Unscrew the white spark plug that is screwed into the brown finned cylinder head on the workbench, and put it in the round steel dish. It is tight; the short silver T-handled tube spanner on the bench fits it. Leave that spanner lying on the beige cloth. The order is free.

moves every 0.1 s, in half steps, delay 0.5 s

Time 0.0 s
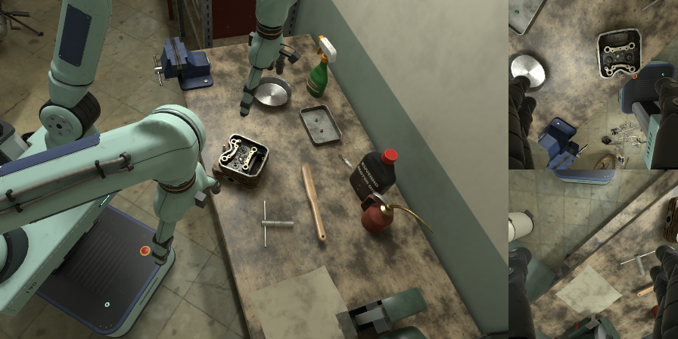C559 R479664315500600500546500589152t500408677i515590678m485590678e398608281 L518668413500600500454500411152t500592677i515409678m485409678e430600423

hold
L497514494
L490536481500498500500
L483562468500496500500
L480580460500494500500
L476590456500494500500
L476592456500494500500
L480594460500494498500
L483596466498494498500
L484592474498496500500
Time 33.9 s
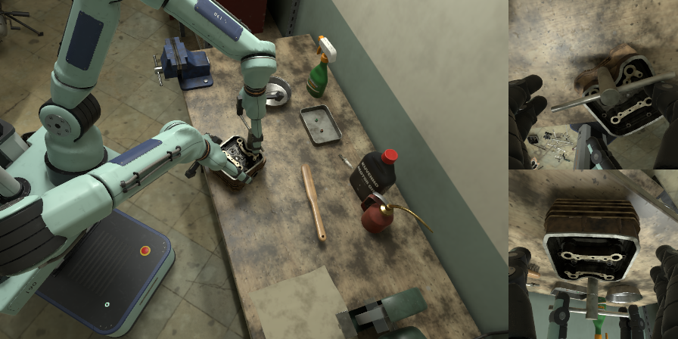C559 R499723387538585537430500571152t500408677i515590678m485590678e424633294 L515712411500600500523499403130t500577677i515425678m485425678e436602422

hold
L500500500t500499500
hold
hold
Rt500501500i500499500m500499500
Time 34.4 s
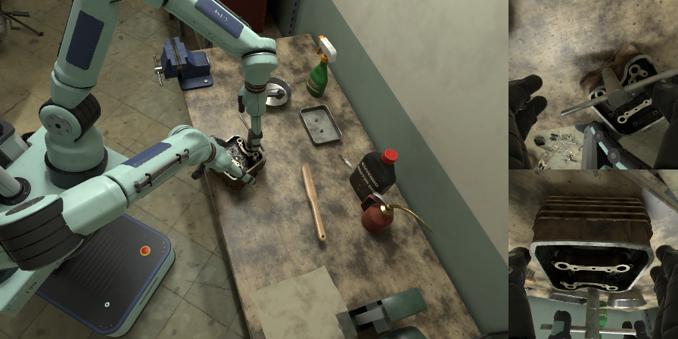C559 R501728389538585537430500571152t500408676i515590678m485590678e426637297 L515712413500600500519500402130t500578677i515425678m485425678e436602422

Rt500505500i500496500m500496500
Rt500505500i500495500m500495500
Rt500505500i500496500m500496500
Rt500504500i500496500m500496500
Rt500504500i500496500m500496500
Rt500503500i500496500m500496500
Rt500503500i500496500m500496500
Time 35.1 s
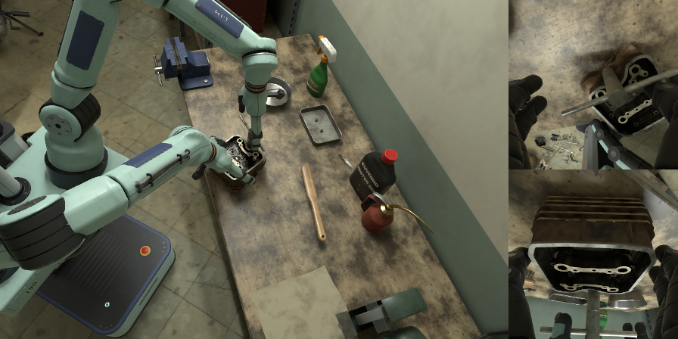C559 R501728389538585537430500571151t500412677i515586678m485586678e426637297 L515712413500600500518500402129t500577677i515425678m485425678e436602422

Rt500503500i500496500m500496500
Rt500503500i500496500m500496500 Lt500501500
Rt500503500i500501500m500496500
R500500500t500503500m500497500
Rt500503500m500497500
Rt500499500m500497500
Rt500506502i500494502m500495501 Lt500499500
Rt500519503i500484503m500486502
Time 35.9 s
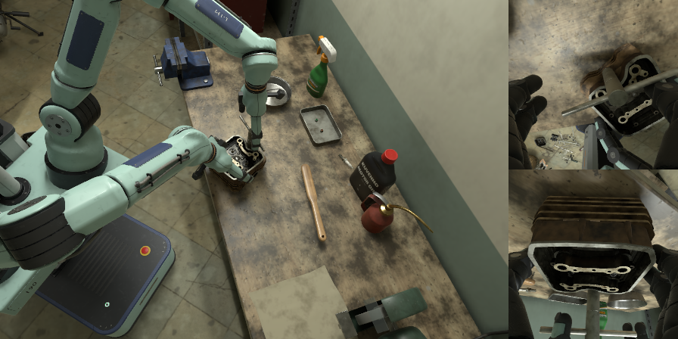C559 R501728389538585537430500571133t500422677i515579678m485575679e426637297 L515712413500600500518500402130t500578677i515425678m485425678e436602422

Rt500532502i500476503m500477502
Rt500531502i500476503m500477502 L508500503
Rt500531501i500476503m500476502 L518500506
L532500519
Rm500475502 L547498537
L543500556
L527500573
L500498582
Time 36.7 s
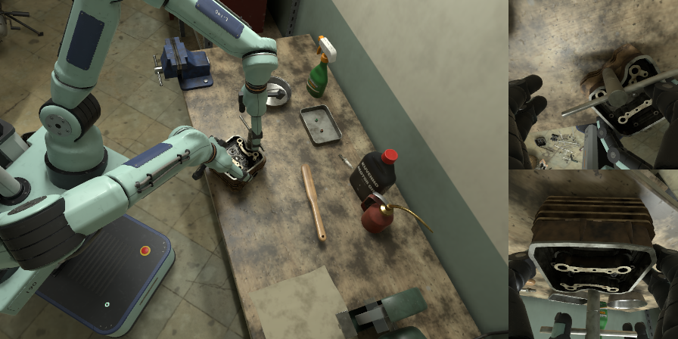C559 R501728389538585537430500571128t500425678i515578679m485573679e426637297 L516712413500600500518500402130t500577677i515425678m485425678e437603422

L476498580t500497501
L450498564t500496501
L430500544t500495501
L420498517t500494501
L419498488t500494501
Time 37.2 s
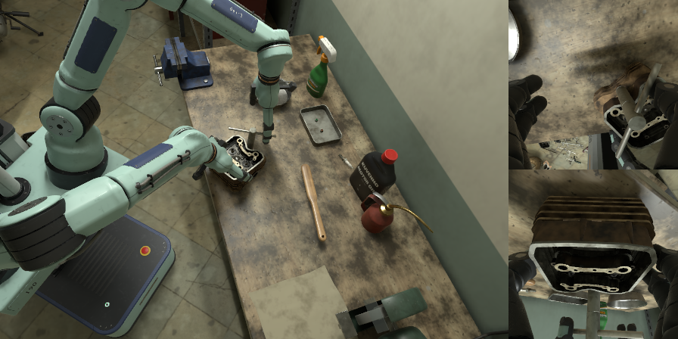C559 R501728389538585537430500571128t500425677i515578679m485573679e426637296 L524712425500600500518500402132t500579676i515425678m485425678e443606424

L432498457t500495501
L448500437
L473502421t500501500
R502500500 L502500418t500504500
L531500427t500506499
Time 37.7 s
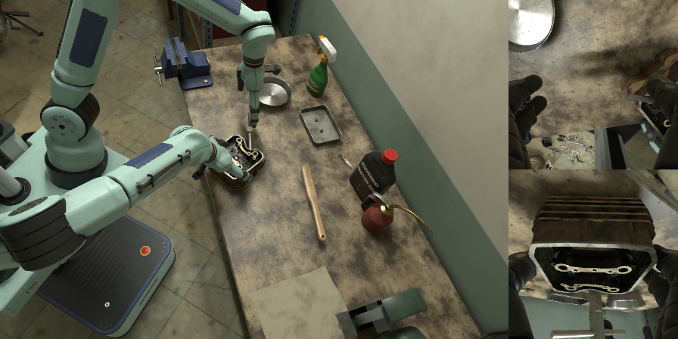C559 R501728390537585538429500570127t500426677i515578679m485573679e426637296 L507712435501600500519500402128t500576677i515425678m485425678e429600428

L554500439t500507499
L572500463t500508498
L581500490t500508498e567528490
L576500521t500507498
L566500548
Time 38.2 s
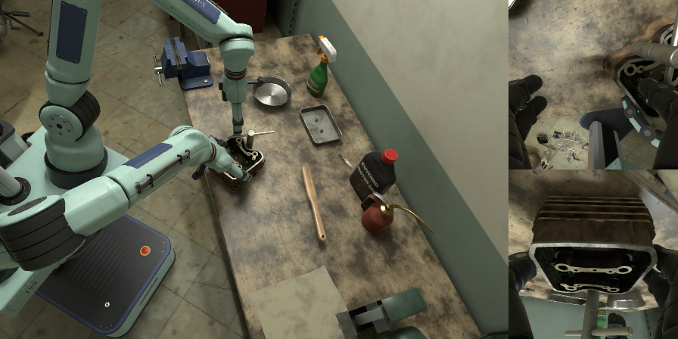C559 R501728389538585537429500571127t500426677i515578679m485573679e426637296 L503712418500600500519500402123t500571678i515425678m485425678e426599426

L542500566
R500500500 L517500576
L487500579t500497501
L461500573t500495502
L439498553t500493502
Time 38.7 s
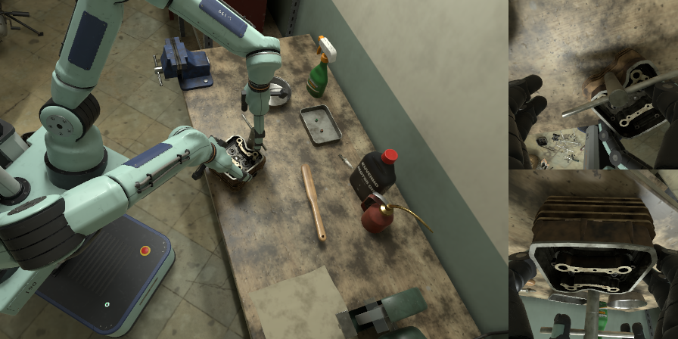C559 R501728389538585537430500571127t500426677i515578679m485573679e426637297 L522712418500600500518500402134t500581675i515425678m485425678e442605423

L423498529t500492502
L418500500t500492502
L420500470t500493502
L437500444t500495501
L457500426
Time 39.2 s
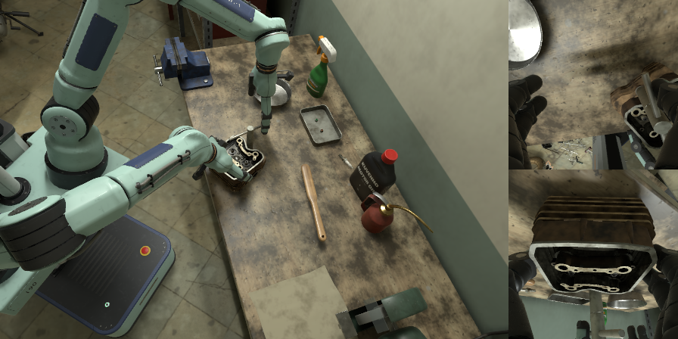C559 R501728389538585538429500571127t500426677i515578679m485573679e426637296 L519712434500600500518500402136t500583675i515425678m485425678e437604428

R502500500 L488500418t500502499
L514500417t500505499
L541502429t500506499
L563502450t500508498
L576500477t500508498
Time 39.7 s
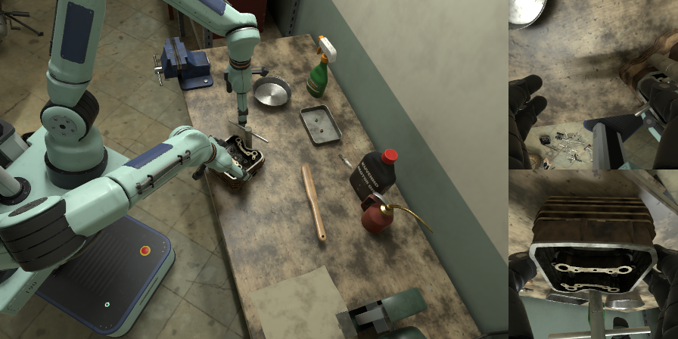C559 R501728389537585538429500570127t500426677i515578679m485574679e427637296 L502712430501600500520500402124t500571678i515425678m485425678e423598428

L580500503t500508498
L569500533
R500500500 L555500557t500504499
L529500573t500501500
L503500581t500499501
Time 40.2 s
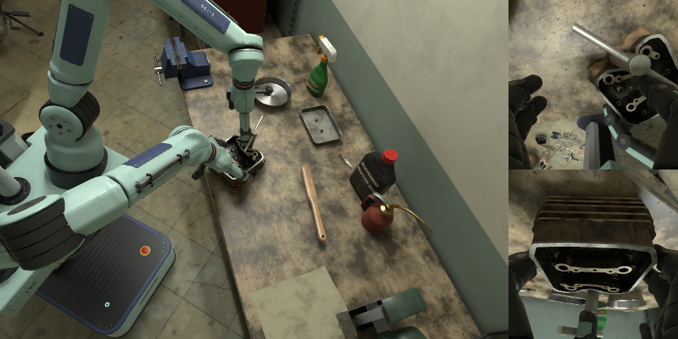C559 R501728389538585537430500571127t500426677i515578679m485574679e426637297 L511712414500600500518500402126t500574677i515425678m485425678e435602424

L473498574t500496501
L450498564t500494502
L430500540t500492502
L420500517t500492502
L419500484t500492501
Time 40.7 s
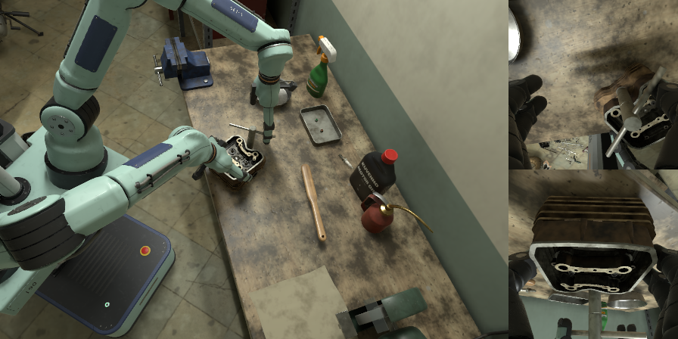C559 R501728389538585537430500571127t500426677i515578679m485574679e426637296 L524712427500600500518500402136t500584675i515425678m485425678e443607425

L428500457t500494501
L446500435
L469500419
R504500500 L502500416t500503500
L530500420t500505499
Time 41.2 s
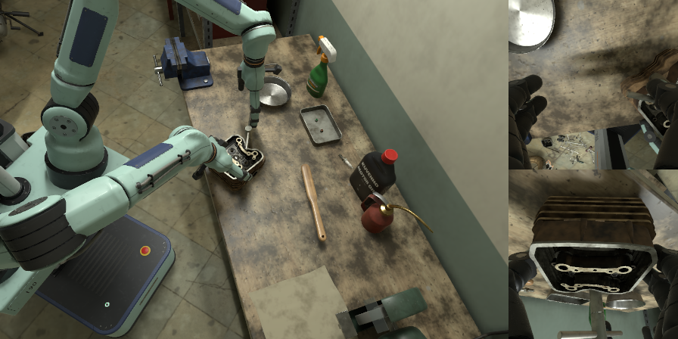C559 R501728390537585538429500570127t500426677i515578679m485574679e427637296 L510712436501600500520500402131t500578676i515425678m485425678e429601429

L552502437t500506499
L570502460t500507498
L572502485t500508498e559528493
L564500504t500507498
L547498514t500506499
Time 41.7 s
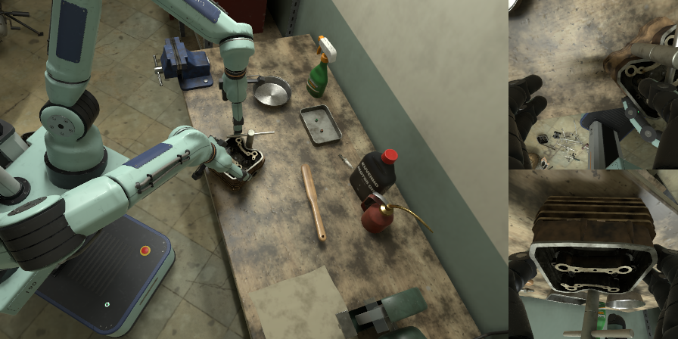C559 R501728389537585538429500571127t500426677i515578679m485574679e426637296 L503712420501600500519500402123t500571678i515425678m485425678e426599426

R498500500 L529498515
L515500509t500501500
Lt500499500
Lt500497501
Lt500497501
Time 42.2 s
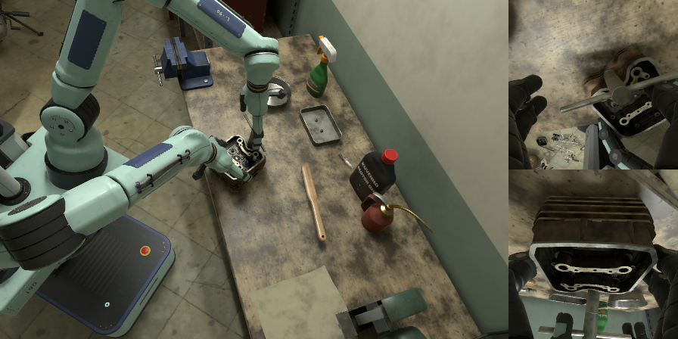C559 R501728389538585537430500571127t500426677i515578679m485574679e426637297 L520712415500600500518500402132t500580676i515425678m485425678e440605424

Lt500496501
L503500506t500496501
L510500517t500496501
L515500532t500496501
L516500548
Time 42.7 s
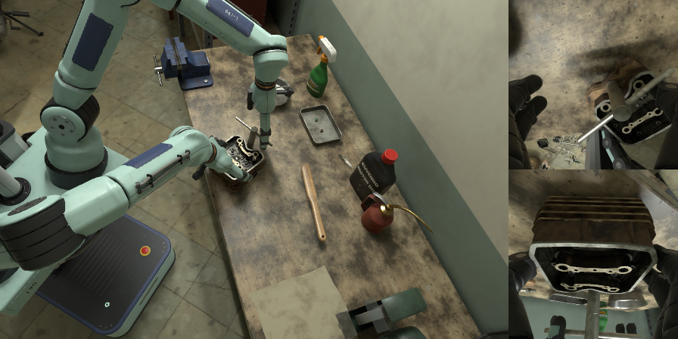C559 R501728389538585537430500571127t500426677i515578679m485574679e426637296 L521712416500600500517500402133t500581676i515425678m485425678e441605424

L506502563
L485502573
L461500569t500496500
L441498555
R500500500 L425498533
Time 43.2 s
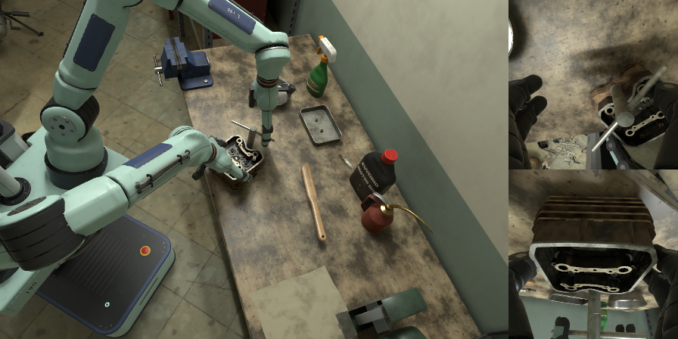C559 R501728389538585537430500571127t500426677i515578679m485574679e426637296 L524712420500600500518500402131t500578677i515425678m485425678e443607425

L417500502t500496501
L420500474
L435500446
L457500428
L484500418t500502500
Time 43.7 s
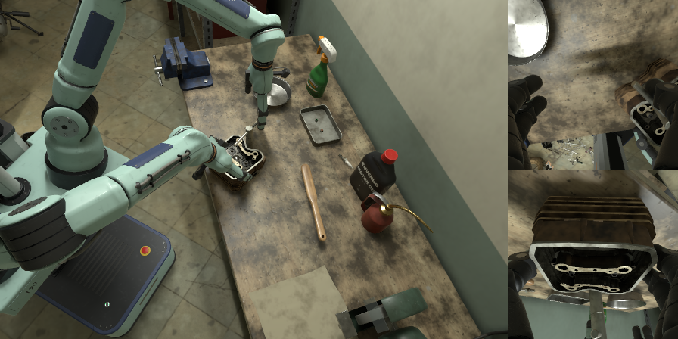C559 R501728390537585538429500570127t500426677i515578679m485574679e426637296 L514712436501600500519500402130t500577676i515425678m485425678e434603429

R502500500 L512500419t500504500
L539502427t500506499
L561502447t500507499
L575500473t500508498
L578500501t500507498
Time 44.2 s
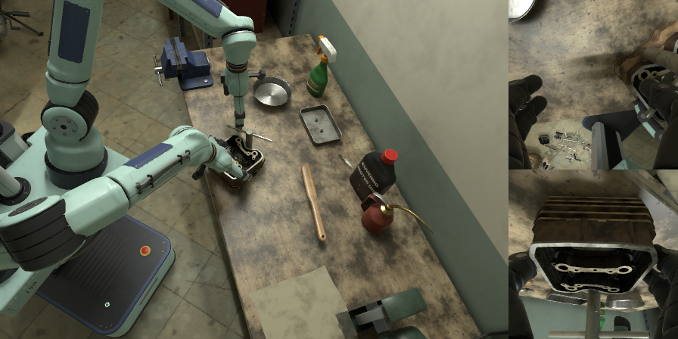C559 R501728389537585538429500570127t500426677i515578679m485574679e426637296 L501712424501600500520500402124t500571678i515425678m485425678e423598428

L572500529
R500500500 L557500554t500503499
L534500571
L507500579t500498500
L477500578
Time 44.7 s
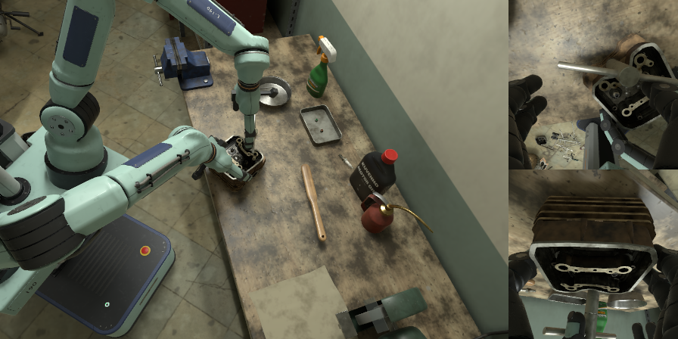C559 R501728389538585537430500571127t500426677i515578679m485574679e426637297 L514712414500600500518500402129t500576677i515425678m485425678e437603425

L452500564t500495501
L432500544t500494502
L422498519t500493502
Rt500529501i500474503m500473502 L419500488t500492502
L427500461t500493502
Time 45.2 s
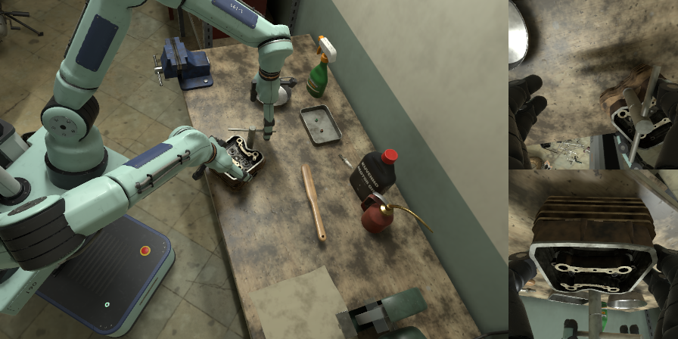C559 R501728389538585537430500571127t500426677i515578679m485574679e426637296 L523712429500600500518500402135t500583675i515425678m485425678e441607427

L444500436
L467500421
L498500417t500503500
R502500500 L525502422t500505499
L550502436t500506499
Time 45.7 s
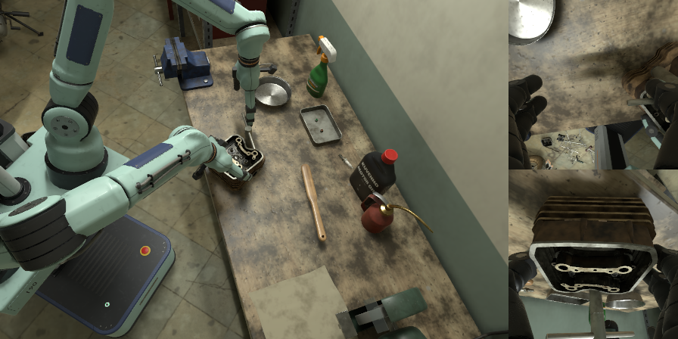C559 R501728390537585538429500570127t500426677i515578679m485574679e426637296 L506712435501600500520500402128t500576677i515425678m485425678e426600429

R502500500 L570502456t500507498
L578500487t500507498e567530496
L577500515t500507498
L566500544t500506498
L546500563t500503499
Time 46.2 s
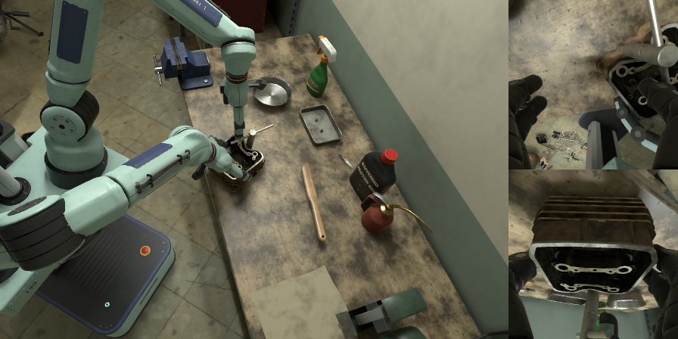C559 R501728389538585537430500571127t500426677i515578679m485574679e426637296 L504712417500600500519500402124t500571678i515425678m485425678e429600426

L521498578
L491500579t500497501
L463500571t500495501
L440500557t500494502
R500500498 L425498531t500493502
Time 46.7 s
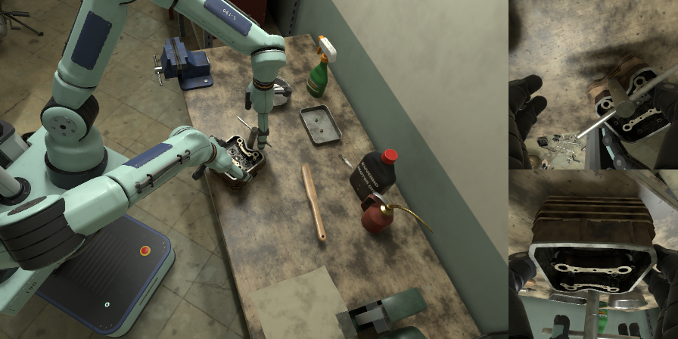C559 R501728389538585537430500571127t500425677i515578679m485573679e426637296 L523712419500600500517500402134t500581675i515425678m485425678e442607426

L417500504t500492502
R500500498 L422500473t500493502
L435500448t500495501
L457500428
L482500418
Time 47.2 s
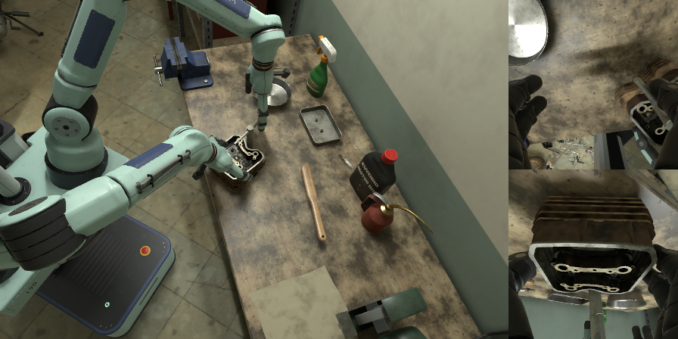C559 R501728390537585538429500570127t500425677i515578679m485573679e426637296 L514712436501600500519500402134t500581676i515425678m485425678e434603430

R502500500 L512502419t500503500
L539502429t500505499
L561502449t500504499
L572500477t500503499
L578500505
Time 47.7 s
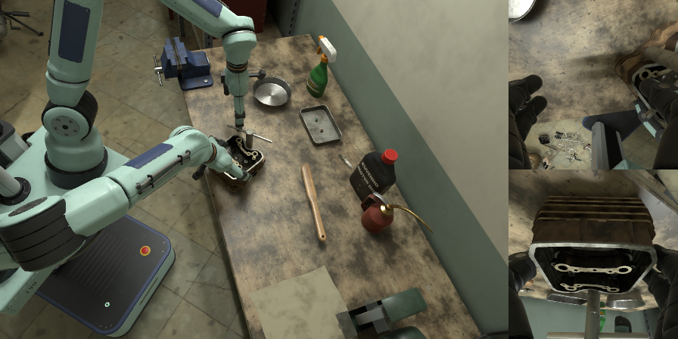C559 R501728389537585538429500571127t500425677i515578679m485573679e426637296 L501712424501600500520500402124t500571678i515425678m485425678e423598428

L570500529
L550500543
L532500545
L515500538
L506500525
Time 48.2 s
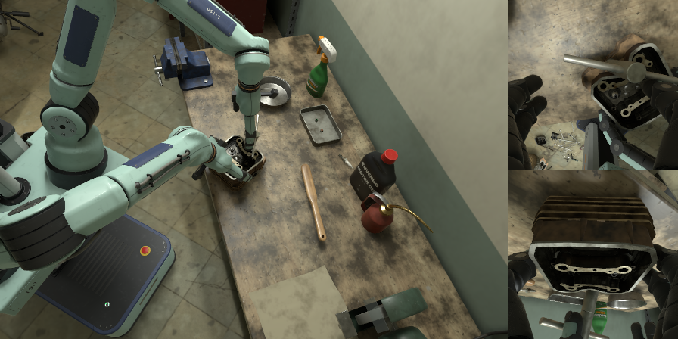C559 R501728389538585537430500571127t500425677i515578679m485573679e426637297 L517712414500600500518500402129t500576677i515425678m485425678e438604425

L501498510
hold
hold
L500500500
Rt500525502i500479503m500478502 Lt500498500i500501500m500501500
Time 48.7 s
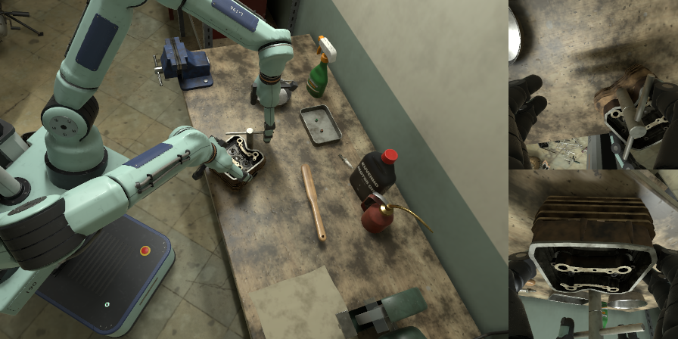C559 R501728389538585537430500571127t500425677i515578679m485573679e426637297 L525712423500600500518500402129t500577677i515425678m485425678e443607427

R498500500t500510502i500491502m500491502 L500486500t500495500i500504500m500505500
R498498500t500499500i500501500m500501500 L500470500t500491500i500508500m500508500
L496458500500506496500t500489500i500510500m500510500
R498496500i500501500m500501500 L492456497501516492500i500511500m500511500
R492486495t500500501i500501500m500501500 L486466495502532480500t500494500i500511500m500511500
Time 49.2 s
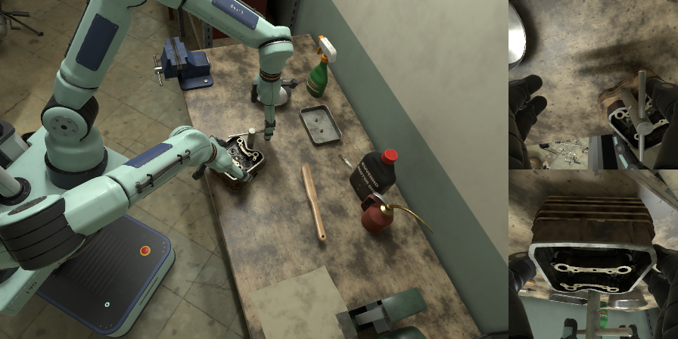C559 R501728389538585537430500571128t500425677i515578679m485573679e426637297 L525712424500600500518500402129t500576677i515425678m485425678e443607427

R487472489t500499500i500502500m500502500 L483484492501548470500t500495500i500511500m500512500
R482462482t500493500i500506500m500506500 L477496492497554466500t500495500i500512500m500512500
R480458480t500488499i500509500m500510500 L478500494495550467500t500493500i500512500m500512500
R480462478t500490501i500508500m500512500 L482502496493546469500t500492500i500512500m500511500
R478468476498502502500t500495501m500509500 L486502497490538475500t500491500i500511500m500511500
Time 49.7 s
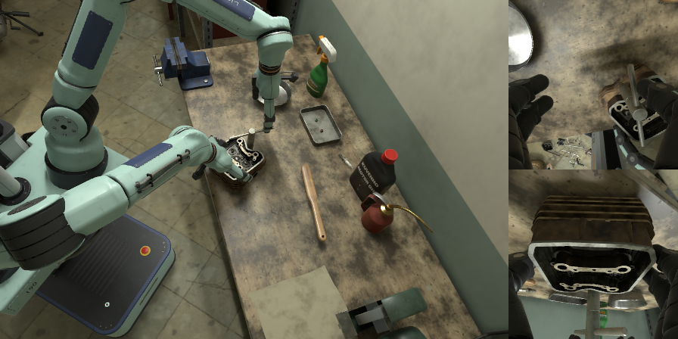C559 R501728389538585537430500571132t500422677i515579679m485575679e426636296 L524703423505600500510500401105t500565677i515437678m485437678e435603427

R474474474498504504500t500497500i500501500 L488502499490532481500t500492500i500511500m500512500
R472478473498504504500m500501500 L490502499492530483500t500491500i500512500m500512500
R473480471496504504500 L492502499492528483500t500490500i500510500m500510500
R469478467496506504500 L490502497491528485500t500489500i500505500m500505500
R465480465495506506500 L490502499489528485500t500489500i500503500m500503500
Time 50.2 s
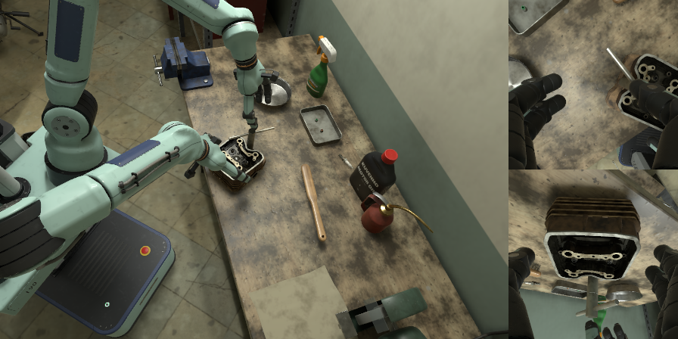C559 R496718384538585537430500571152t500410677i515590678m485588679e420628290 L520703421532594488465500406078t500555677i515455678m485454678e418597429

R463482462495506508500 L490502497487528487500t500497500i500501500m500501500
R463482462495506506500 L492502499487528487500t500494499i500507499m500507499
R461480462495508506500 L494502497487528487500t500498500i500501500m500501500
R458480458495508508500e466474473 L492504499485530485500t500495500
R454478454495508508500e465474471 L490506499483532484500t500495499i500502499m500501499
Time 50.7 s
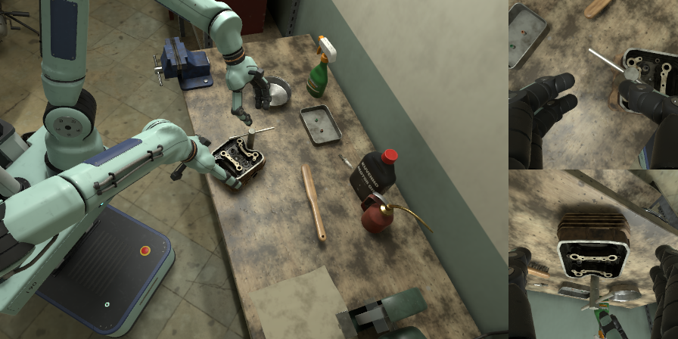C559 R488712376537587533433501575152t500408677i515590679m485590679e413620285 L518703420540587471442500419050t500541677i515468678m485468678e414596430

R452476451493508507500e458474472 L492506497481532484500t500488497i500508498m500508498
R451476449493510507500 L492510499477532484500t500499500i500499500m500498500e543530532
R443472442493512509500 L492518499469532483500i500496501m500496501
R438468436493512511500 L494526501460534480500t500505502
R438470436493512511500 L496534504456528480500
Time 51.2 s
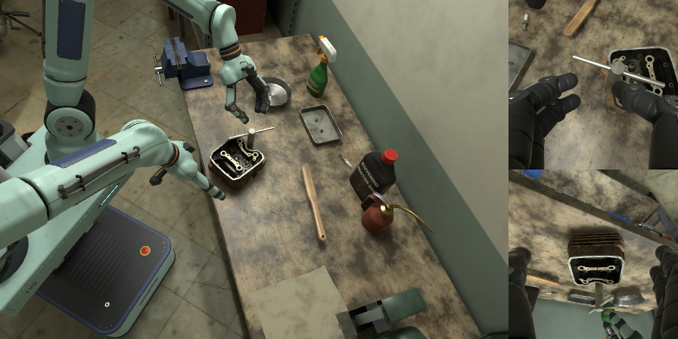C559 R476706364534590527439500579152t500408677i515590679m485590679e403612279 L515704419540576448421500439039t500533676i515471678m485471678e419598433

R439470438493512511500 L498540502455520482500
R439470438495510512500 L498542500455514484500
R436468436495512512500 L500544500453512484500
R430466427493514513500 L500546500453512486500
R427464425493514513500 L498542500457510488500
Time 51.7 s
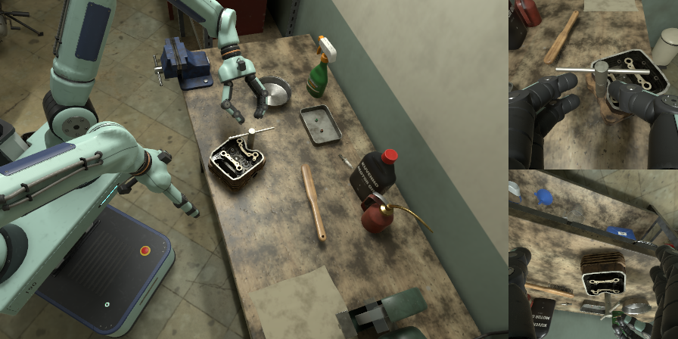C559 R461699348530594518448500585152t500408677i515590679m485590679e387604271 L513708419532551420407499463039t500532676i515470678m485470678e435611444

R430466429495512514500 L498532500469506491500
R439470438495512512500 L500520500480504494500
R458478454495508510500 L500508498490502497500
R474488474497504508500
R489494489
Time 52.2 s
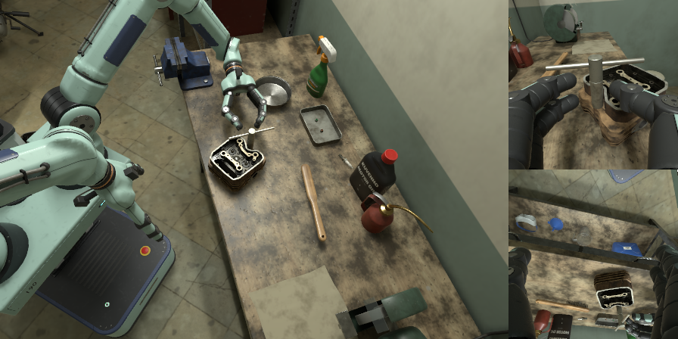C559 R443690330522597510458500591152t500408677i515590679m485590679e365597265 L513718419526510404403500474040t500532677i515470678m485470678e449639463

R498498496
hold
hold
L504500478500496500500
L508498457500492500500
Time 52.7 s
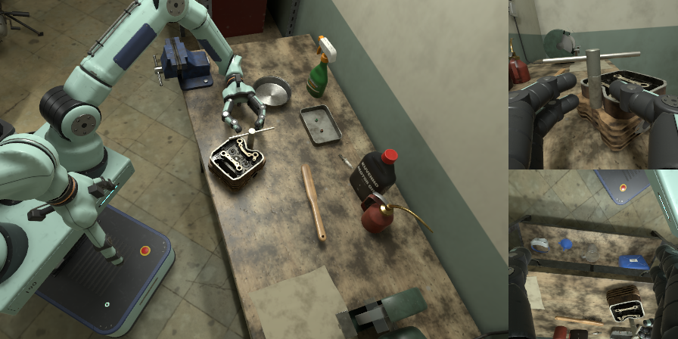C559 R432686320516598507464500593152t500408677i515590679m485590679e351594265 L513720419524500403403500476040t500532677i515470678m485470678e451647467

L509498451500492500500
L508498459500494500500
L507498472500494500500
L504498480
hold
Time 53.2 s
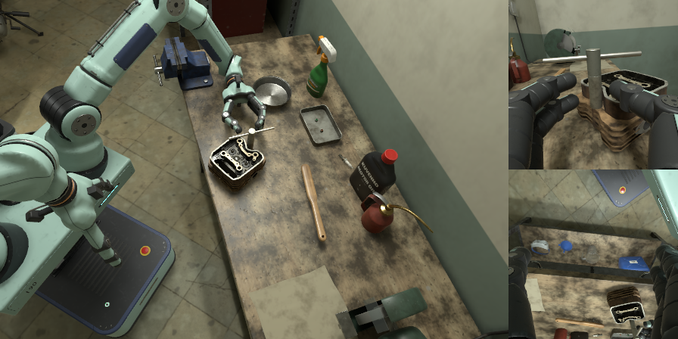C559 R433686320516598506464500593152t500408677i515590679m485590679e352594265 L514720414527500404404500473040t500532677i515470678m485470678e452645465

hold
hold
Lt500498500i500501500m500501500
Lt500495500i500505500m500504500
Lt500495500
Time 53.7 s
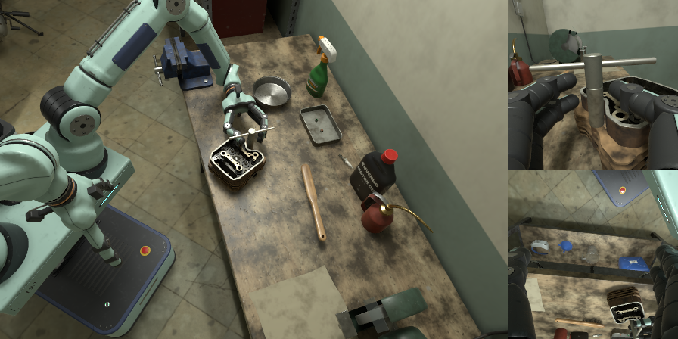C559 R433686320516598506464500593152t500408677i515590679m485590679e352594265 L515720407531500405405500469040t500532677i515470678m485470678e453642462

Lt500495500i500505500m500504500
Lt500495500i500505500m500504500
Lt500495500i500505500m500504500
Lt500495500i500505500m500504500
Lt500495500i500505500m500504500
Lt500501500i500505500m500504500
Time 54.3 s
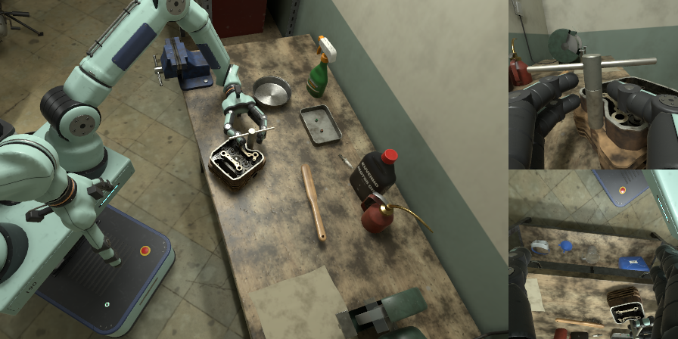C559 R433686320516598506464500593152t500408677i515590679m485590679e352594265 L515720407531500405405500469032t500527677i515474678m485473678e453642462

Li500499500m500504501
Li500499500m500504501
Lm500505500
Lt500498499i500501499m500501499
Lt500488496i500509497m500508497
